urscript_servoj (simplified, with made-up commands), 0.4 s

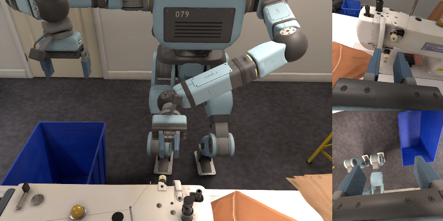R joints 104 60 -93 100 -82 97 -140, 586 -397 1121, 0 0 -100, 0 -100 0, 94. L joints 86 -3 -112 74 8 -74 110, 737 -116 973, 98 0 -19, 0 -100 0, 27. Torso joints 275. Camera 1215 -118 1467, -80 -1 -60, -2 100 0
right: servoj([1.8072, 1.0485, -1.6312, 1.7487, -1.4289, 1.6922, -2.4359])
right: rq_move(0)
left: servoj([1.5006, -0.0588, -1.9497, 1.2843, 0.1442, -1.2963, 1.9115])
left: rq_move(182)
set_torso([0.275])

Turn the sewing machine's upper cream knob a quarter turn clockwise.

right: servoj([1.8061, 1.0479, -1.6316, 1.7483, -1.4293, 1.6913, -2.4359])
left: servoj([1.4481, -0.1517, -2.0170, 1.0633, -0.0399, -1.2485, 2.0250])
